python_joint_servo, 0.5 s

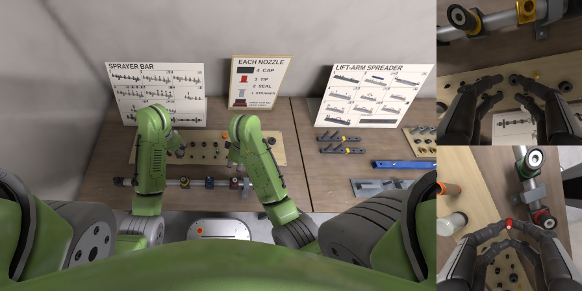R joints -23 -37 67 80 126 139 -10, 370 -73 115, 1 0 -100, -94 35 -1, 7, tips 18 -12 146, 18 12 146, -18 7 144, -18 -5 144. L joints -2 -28 52 90 126 142 24, 417 178 116, 7 -3 -100, 23 97 -1, 20, tips 18 18 146, 18 -18 147, -18 -18 146, -18 17 146. Torso joints 826. Base. Head 0 63. Camera 95 0 802, 45 0 -89, 0 -100 0
right.servo_j([-0.410, -0.654, 1.171, 1.391, 2.203, 2.435, -0.172])
right.gripper.move(0.007)
right.move_thumb(0.018, -0.012, 0.146)
right.move_index(0.018, 0.012, 0.146)
right.move_middle(-0.018, 0.007, 0.144)
right.move_ring(-0.018, -0.005, 0.144)
left.servo_j([-0.040, -0.483, 0.908, 1.568, 2.201, 2.477, 0.418])
left.gripper.move(0.020)
left.move_thumb(0.018, 0.018, 0.146)
left.move_index(0.018, -0.018, 0.147)
left.move_middle(-0.018, -0.018, 0.146)
left.move_ring(-0.018, 0.017, 0.146)
torso.move(0.826)
base.move(0.000, 0.000, 0.000)
head.move(0.001, 1.101)

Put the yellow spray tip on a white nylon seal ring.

right.servo_j([-0.556, -0.693, 1.132, 1.549, 2.071, 2.607, 0.344])
right.gripper.move(0.000)
right.move_thumb(0.018, -0.003, 0.143)
right.move_index(0.018, 0.000, 0.141)
right.move_middle(-0.018, 0.000, 0.141)
right.move_ring(-0.018, 0.001, 0.141)
left.servo_j([0.131, -0.198, 0.711, 1.334, 2.283, 2.327, 0.552])
